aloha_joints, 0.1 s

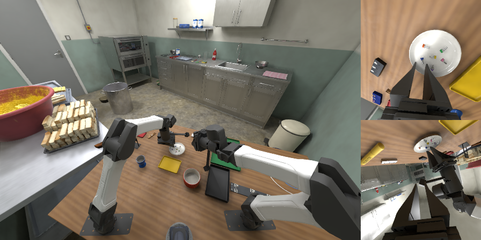R joints 35 -20 140 -5 94 8, 369 -90 989, 78 46 -42, -47 88 10, 18. L joints 31 36 81 52 95 111, 462 29 874, 21 -3 -98, -96 17 -21, 23. Camera -74 -2 1508, 79 -2 -62, -2 -100 0
[0.536, 0.623, 1.414, 0.905, 1.651, 1.929, 0.30, 0.610, -0.354, 2.449, -0.086, 1.636, 0.138, 0.24]

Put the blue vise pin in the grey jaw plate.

[0.527, 0.624, 1.414, 0.901, 1.639, 1.931, 0.31, 0.610, -0.354, 2.449, -0.086, 1.636, 0.138, 0.24]
